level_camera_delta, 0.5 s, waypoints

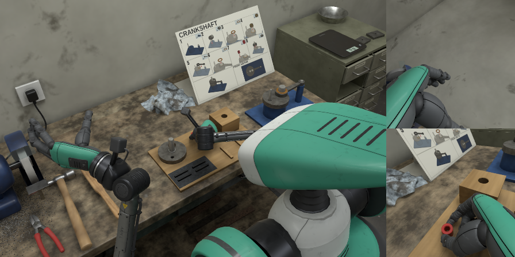R -26 909 998, -49 76 43, 65 0 76, 6, tips 15 32 124, 16 63 125, 6 44 70, -10 40 61, -21 40 55. L -306 515 625, -36 -17 92, 92 11 38, 96, tips 15 12 123, 21 -106 124, 4 -106 125, -13 -107 122, -28 -104 102. Base. Camera 938, -2 66 75, 100 3 0

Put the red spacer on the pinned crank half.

R504477500500500500494t501514496i502487495m500500495r500501495l500500497 L500500500 B500500500
